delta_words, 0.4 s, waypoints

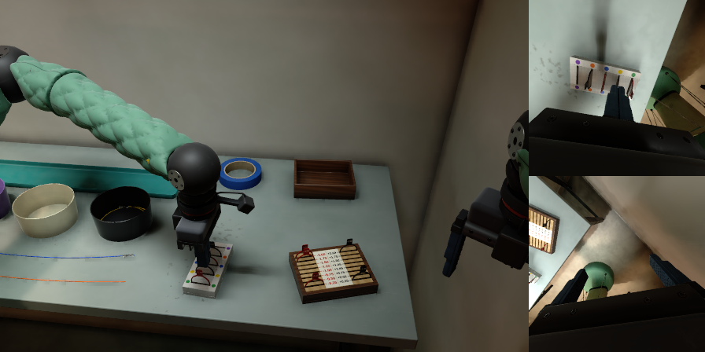R 286 443 391, 0 100 0, 76 0 -65, 110. L -118 640 640, 0 100 0, -21 0 -98, 0. Camera 700, 0 57 82, 100 0 0

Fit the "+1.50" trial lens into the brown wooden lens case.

R right 0 tipaway 0 L right 3 up 59 away 1 tipaway 0 open 1
